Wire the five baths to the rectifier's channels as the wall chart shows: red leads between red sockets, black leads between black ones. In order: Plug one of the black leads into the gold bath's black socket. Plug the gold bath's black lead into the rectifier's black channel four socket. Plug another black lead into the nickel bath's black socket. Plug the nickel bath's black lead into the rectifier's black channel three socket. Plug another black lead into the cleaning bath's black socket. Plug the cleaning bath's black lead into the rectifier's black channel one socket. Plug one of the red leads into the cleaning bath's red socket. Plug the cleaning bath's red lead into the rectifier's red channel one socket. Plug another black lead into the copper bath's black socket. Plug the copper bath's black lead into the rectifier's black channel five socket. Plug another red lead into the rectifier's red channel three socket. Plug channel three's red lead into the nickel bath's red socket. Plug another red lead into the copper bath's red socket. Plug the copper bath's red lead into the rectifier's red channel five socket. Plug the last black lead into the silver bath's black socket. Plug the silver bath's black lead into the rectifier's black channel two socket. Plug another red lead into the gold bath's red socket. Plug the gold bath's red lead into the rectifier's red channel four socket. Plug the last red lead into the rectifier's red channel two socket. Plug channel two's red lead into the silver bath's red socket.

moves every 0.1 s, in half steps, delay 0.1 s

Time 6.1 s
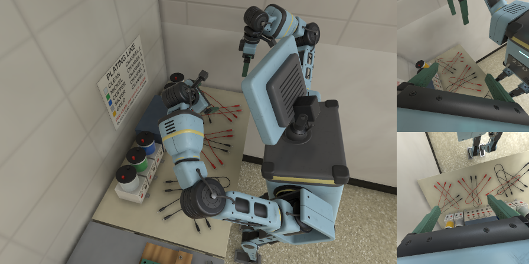C551 R553656466500600500473500404110e618632492 L508649414548550572566534433110e502649306

L470442502518456421500e494524446
L452446497516456415500e497524443
L436450489515456414500e498524445
L421456482513456410500e499524447
L408470474512456406500e501528446
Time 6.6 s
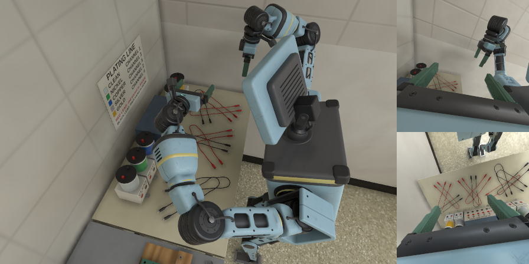C551 R553655466500600500473500404110e619631492 L491635411529499596590467472110e501655292

L396486466512456402500e504528443
L387504454513456400500e507526444
L383522445513456400500e512526443
L384544435511456400500e514526446
L386566428511456400500
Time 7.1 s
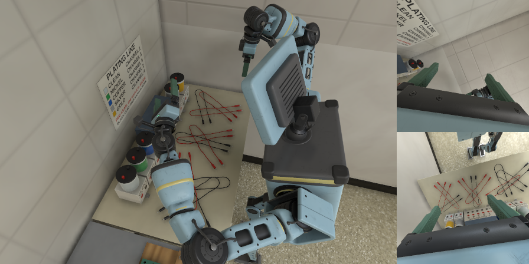C551 R553655466500600500473500404110e619631492 L461640397477484596532406492110e504662277

L396586421512454402500
L409604415512454402500
L427618409510456405500
L446628409510456410500
L465634408508454414500
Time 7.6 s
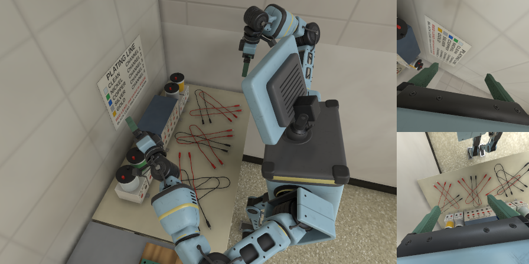C551 R553655466500600500473500404110e619631492 L441671373438515577452415477110e509668264

L485638408505454416500
L503630410504456422500
L516622415503458427500
L527612420499460432500
L534598427498462438500
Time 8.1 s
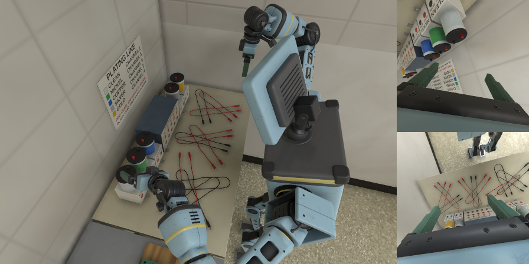C551 R553655466500600500473500404110e619631492 L444702352436555554423458451110e515674255

L539582436497464446500
L539568444496466452500
L539556451495470457500
L538546456495474462500
L534536462495476469500
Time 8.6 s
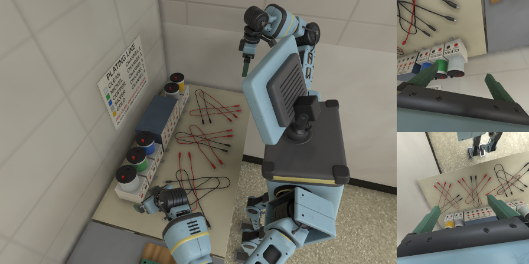C551 R553655466500600500473500404110e619631492 L455720337453581535430490429110e518677251

L530528469496480473500
L526522474494484477500
L521516481495488482500
L515512487496490488500
L510508490497494492500
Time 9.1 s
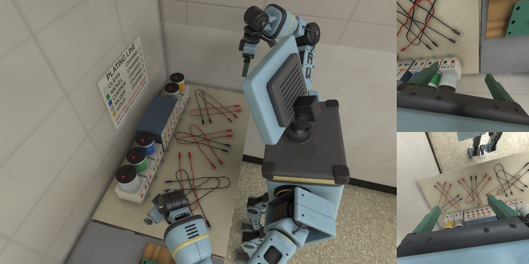C551 R553655466500600500473500404110e619631492 L462726330465590525441499419110e518677250

L507504495499498496500
hold
hold
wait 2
R499502498497504502500
R497502495492508503500
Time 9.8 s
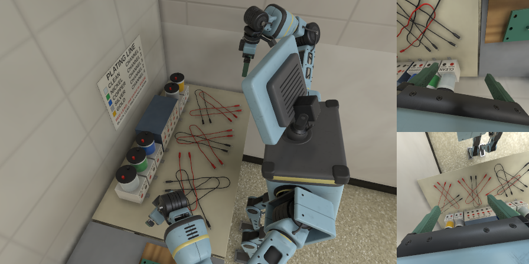C551 R553656465499600499472499404110e619632492 L462726330466591525441500419110e519677250

R495504493489510505500
R494504492486514508500e512508504
R493504490481518508500e516510506
R491504487479522508500e517512507
R487502485474524508500e519516509
